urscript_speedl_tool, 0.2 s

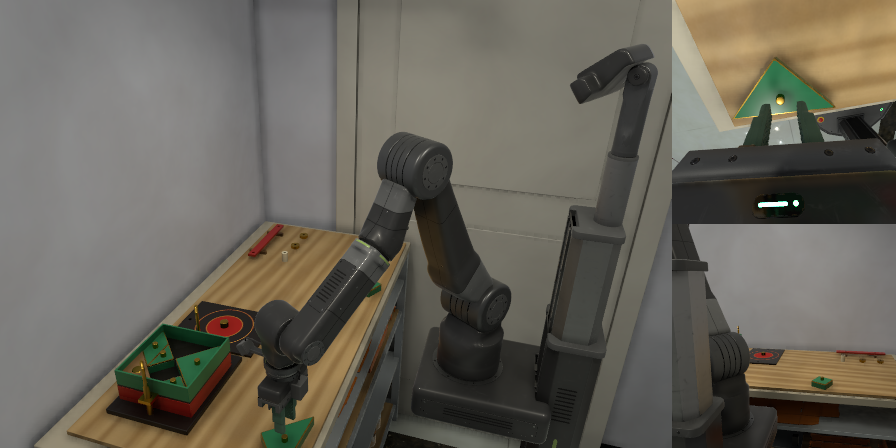R -96 812 811, 0 100 0, 42 0 91, 30. Base. Camera 896, 0 43 90, 100 0 0

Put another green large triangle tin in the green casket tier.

speedl(in_tool([-0.001, -0.006, 0.003, 0.00, 0.00, 0.00]), a=5)
rq_move(185)
set_base([0.000, -0.002, 0.00])
